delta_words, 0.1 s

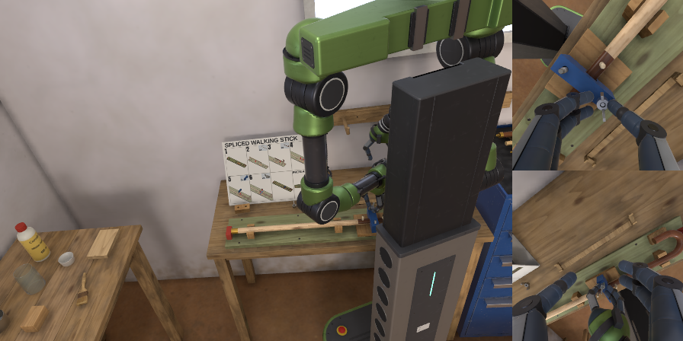R 363 934 1231, 0 100 0, 88 0 -47, 60, tips 0 -39 145, 12 38 147, -12 38 147. L 310 1074 1106, 0 100 0, -55 0 84, 19, tips 0 23 148, 12 -14 146, -12 -13 146. Base. Camera 1171, -9 60 80, 99 15 0

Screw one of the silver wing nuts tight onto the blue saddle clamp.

R near 1 close 1i500500500 L right 13 down 1 near 13 tipaway 0 close 1t500497497i500494500m500494500 B500500500
